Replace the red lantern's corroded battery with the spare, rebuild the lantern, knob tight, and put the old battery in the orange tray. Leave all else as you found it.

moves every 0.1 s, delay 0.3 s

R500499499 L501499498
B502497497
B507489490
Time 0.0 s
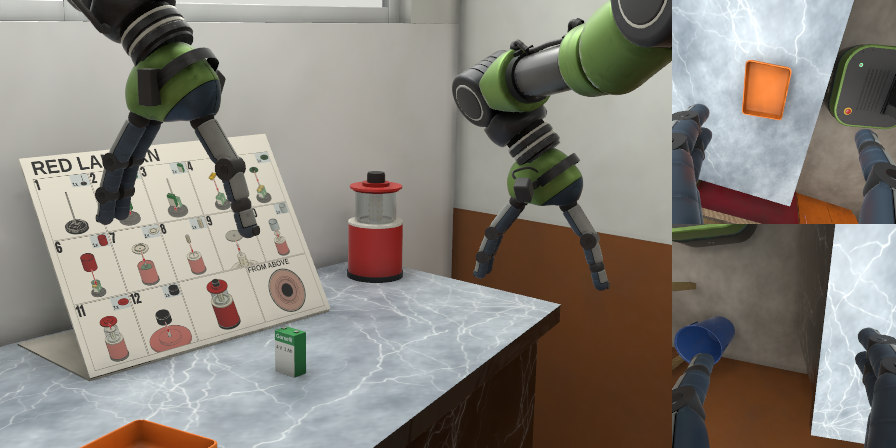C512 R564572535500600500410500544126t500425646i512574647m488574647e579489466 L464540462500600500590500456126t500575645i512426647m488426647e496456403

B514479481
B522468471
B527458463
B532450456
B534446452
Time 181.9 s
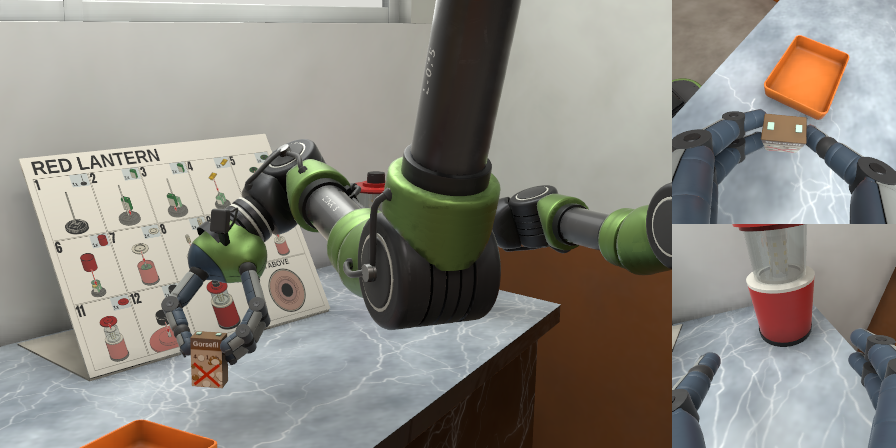C512 R534587627454538580587500550118t500432646i512567646m488567646e606552511 L465581491491570429401501513030t500523644i512477646m488477646e520549448

L480513454500492500500
L488514470
L494510484500498500500
hold
hold
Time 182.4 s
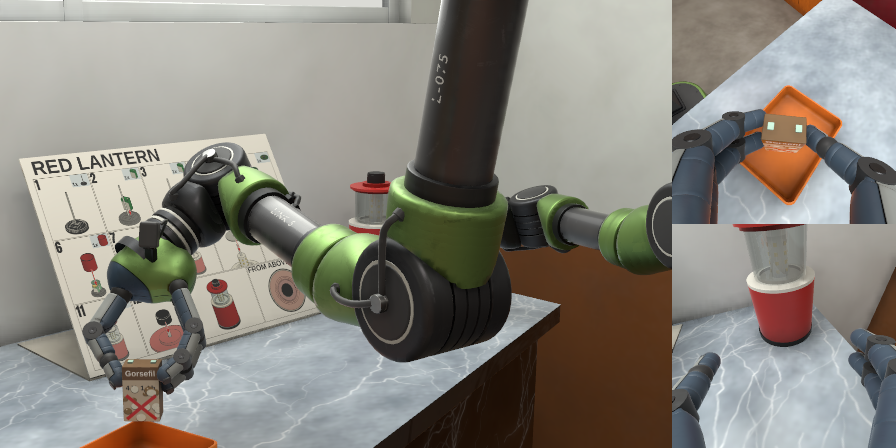C512 R534587627454538580587500550118t500432646i512567646m488567646e606552511 L453580465504570428400500495030t500523644i512477646m488477646e520551437

hold
hold
L500508502499499500500
L500518504
L500525504499498499500
L500526502
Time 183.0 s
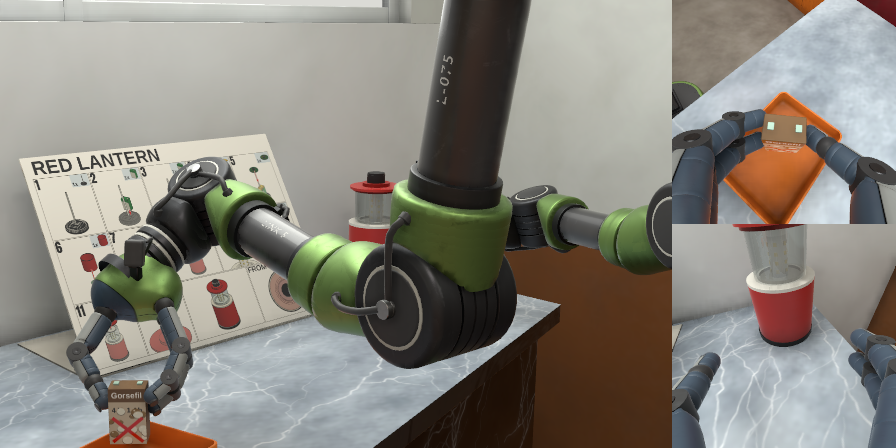C512 R534587627454538580587500550118t500432646i512567646m488567646e606552511 L452583461505570428400500493030t500523644i512477646m488477646e521551436

L501522500
L501516499
L501509499
hold
L500501500
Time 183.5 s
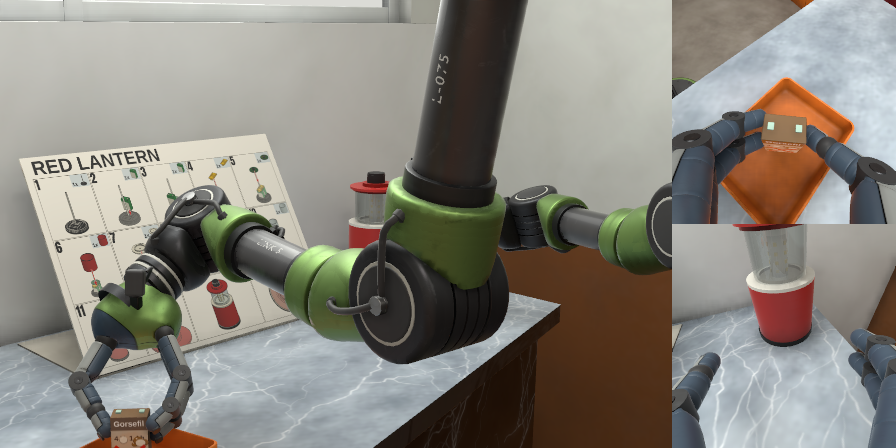C512 R534587627454538580587500550118t500432646i512567646m488567646e606552511 L451592462507569428400501491030t500523644i512477646m488477646e520551437

hold
hold
hold
Lt500493498i500506498m500506498
Lt500499500i500501500m500501500
Lt500502500i500499500m500499500
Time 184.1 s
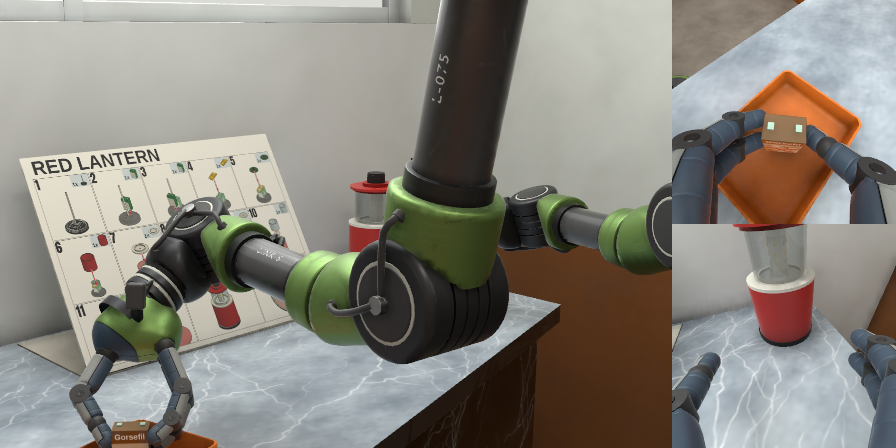C512 R534587627454538580587500550118t500432646i512567646m488567646e606552511 L451594462507569428400501491030t500523644i512477646m488477646e520551437

Lt500503500i500497500m500497500
Lt500503500i500496500m500496500
Lt500508500i500492500m500492500
Lt500509500i500491500m500491500
Lt500507501
Lt500504501
hold
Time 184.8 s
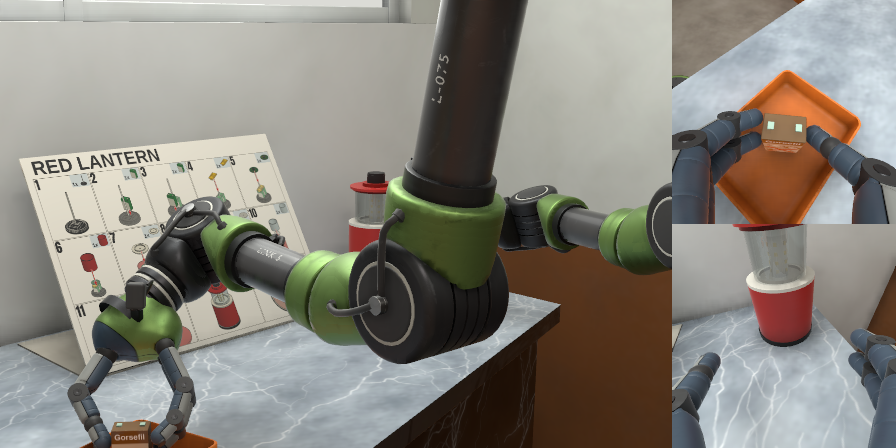C512 R534587627454538580587500550118t500432646i512567646m488567646e606552511 L451594462507569428400501491040t500529645i512472646m488471647e520551437

hold
L500498500
L500492502
L500483506
L500473510
L499465513
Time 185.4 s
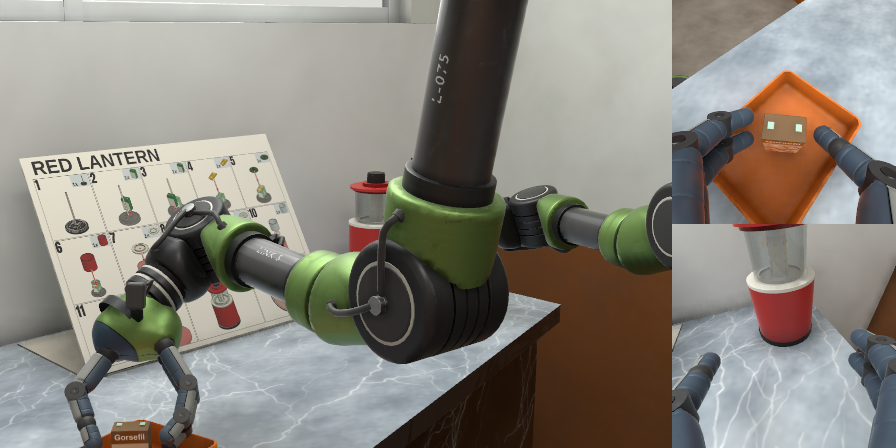C512 R534587627454538580587500550118t500432646i512567646m488567646e606552511 L451594462507569428400501491054t500536646i512465646m488465646e520551437

L499457511
L500452507
L501452503
L501457501
L500469499
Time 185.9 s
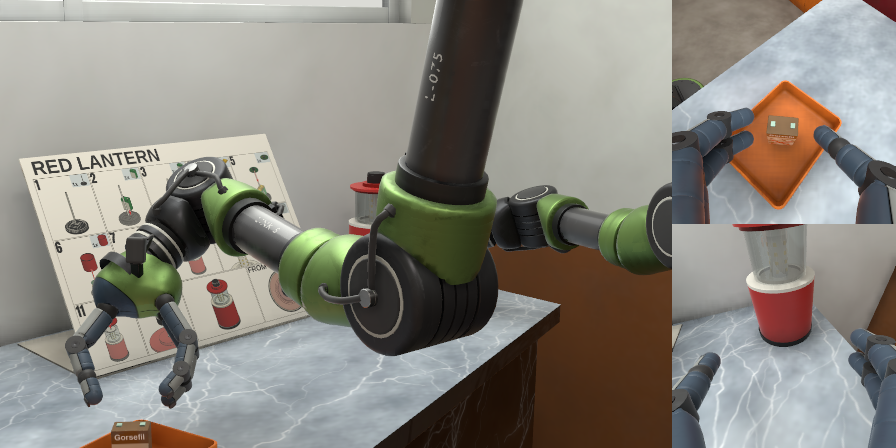C512 R534587627454538580587500550118t500432646i512567646m488567646e606552511 L451582467507569428400501492055t500536646i512465646m488465646e518550440

L500482499
hold
hold
hold
hold
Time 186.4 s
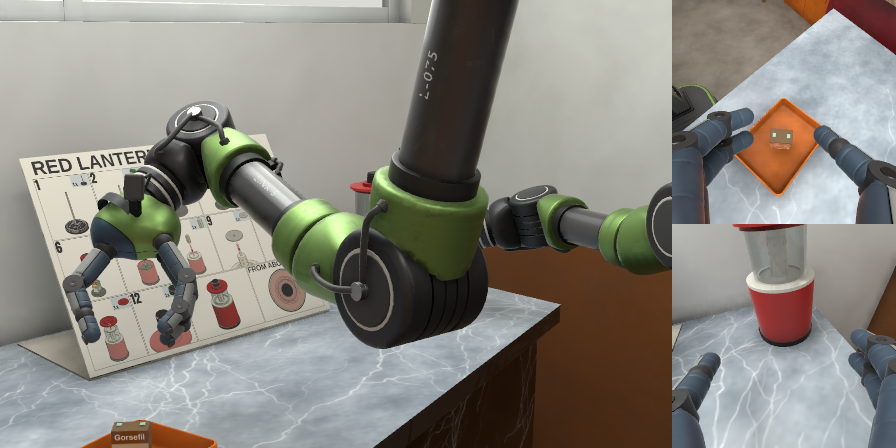C512 R534587627454538580587500550118t500432646i512567646m488567646e606552511 L451568467507569428400501492055t500536646i512465646m488465646e516550442

hold
hold
hold
hold
hold
